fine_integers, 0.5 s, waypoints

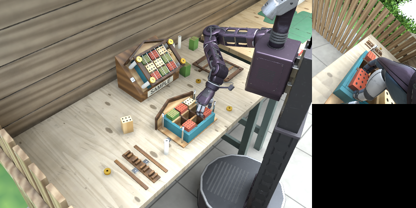R 255 155 79, -1 1 -100, 25 97 0, 47, tips 12 8 105, 20 67 106, 5 67 106, -8 35 48, -18 34 44. Base. Camera -62 1165 1076, 37 -64 -67, -87 -50 0
25528,15469,7942,-4021,-31019,-94,4684,1240,761,10457,1962,6707,10551,533,6704,10552,-817,3483,4773,-1798,3401,4353,0,0,0

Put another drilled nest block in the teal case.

26392,14541,26623,-9869,-29732,-109,6933,1239,-212,10466,1965,8013,10562,536,8000,10561,-807,3346,5523,-1812,3277,4952,-4,-4,-1
